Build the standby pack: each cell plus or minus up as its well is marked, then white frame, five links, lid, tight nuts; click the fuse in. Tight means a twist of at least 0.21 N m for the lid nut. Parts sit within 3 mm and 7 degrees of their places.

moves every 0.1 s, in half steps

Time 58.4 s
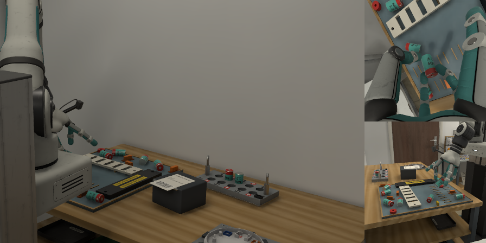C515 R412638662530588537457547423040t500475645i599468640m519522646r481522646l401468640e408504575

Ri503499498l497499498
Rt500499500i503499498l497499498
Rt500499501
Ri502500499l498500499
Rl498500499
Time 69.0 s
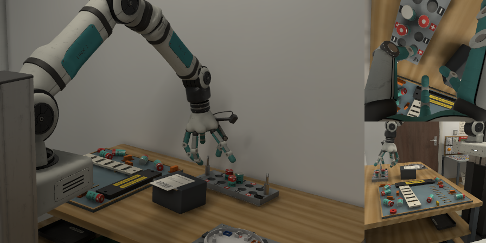C515 R522636646516599504409517463062t500461646i612464630m523531647r477532647l390464632e461519577

R377494506494486512500l496499496
R378494507496486511500l497499497
R378494507496486511500
R378494507497486512500
R378494507497484512500
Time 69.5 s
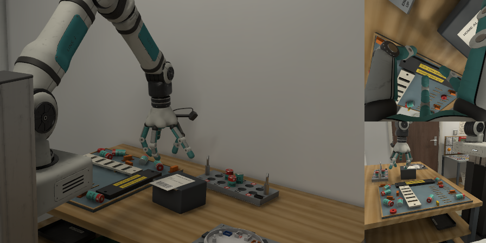C515 R488635648507600502413506450062t500461646i612464629m523531647r477532647l387464629e448510576

R378494507499484508500
R377496506502486506500
R377498506506486501500
R378500504510486497500
R378502504514484492500
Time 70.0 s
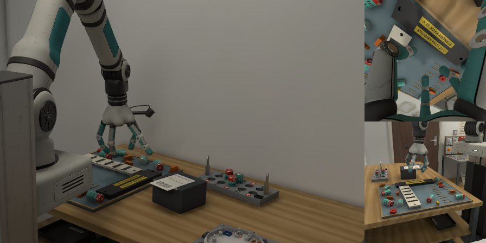C515 R454635651506600507421510439062t500461646i612464629m523531647r477532647l387464629e433504574

R378504504514484489500
R377504503516486488500
R378504504516486488500
R378504504516486488500
R378504504516486485500
